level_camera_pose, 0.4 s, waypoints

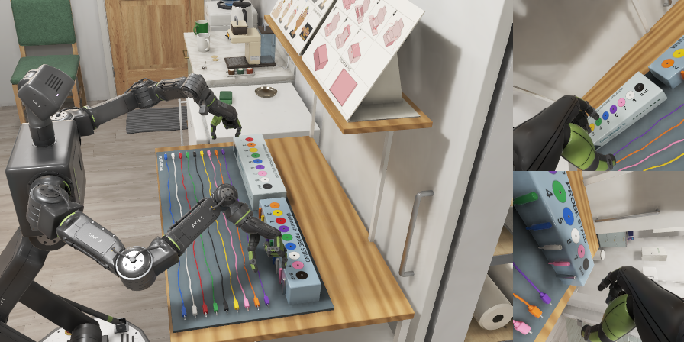R 57 1006 1094, 14 75 -65, 98 0 20, 43, tips 15 6 124, 15 85 125, 6 44 75, -10 40 66, -21 39 60. L -87 910 1644, -3 99 15, -98 0 -20, 43, tips 15 -6 124, 15 -85 125, 6 -44 75, -10 -40 66, -21 -39 60. Base. Camera 1148, 1 54 84, 100 -2 0
R514751523514575435598500520043t500500500i500500500m500500500r500500500l500500500 L478728661497599515402500480043t500500500i500500500m500500500r500500500l500500500 B500500500

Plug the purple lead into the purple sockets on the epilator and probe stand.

R514757524514575435598500520019t500516500i500480500l500500501 L477737683494595530402500481019t500484500i500520500l500499500
